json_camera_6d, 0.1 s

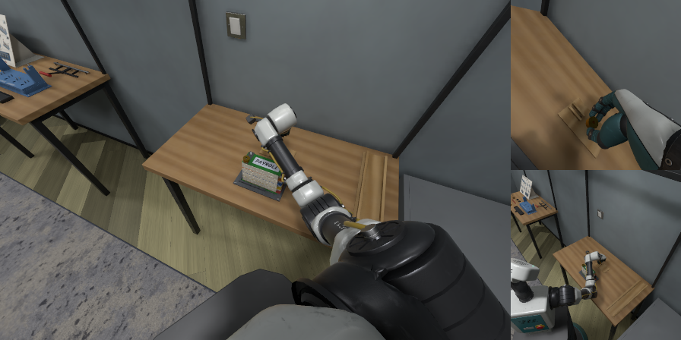R 82 -115 842, 0 63 77, 14 -77 63, 18, tips 15 30 124, 24 64 125, 6 63 125, -10 42 57, -22 41 51. Base. Head -34 49. Camera 660, 1 -63 -77
{"arm": {"position": [0.082, -0.115, 0.842], "rotation": [-0.990, -0.109, 0.085, 0.139, -0.766, 0.627], "gripper": 0.018, "thumb": [0.015, 0.030, 0.124], "index": [0.024, 0.064, 0.125], "middle": [0.006, 0.063, 0.125], "ring": [-0.010, 0.042, 0.057], "little": [-0.022, 0.041, 0.051]}, "base": [0.000, 0.000, 0.000], "head": [-0.598, 0.849]}

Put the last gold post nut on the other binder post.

{"arm": {"position": [0.075, -0.122, 0.821], "rotation": [-1.000, 0.010, -0.013, -0.016, -0.771, 0.636], "gripper": 0.003, "thumb": [0.016, 0.038, 0.122], "index": [0.023, 0.059, 0.124], "middle": [0.007, 0.059, 0.124], "ring": [-0.010, 0.042, 0.057], "little": [-0.021, 0.041, 0.052]}, "base": [0.000, 0.000, 0.000], "head": [-0.597, 0.849]}
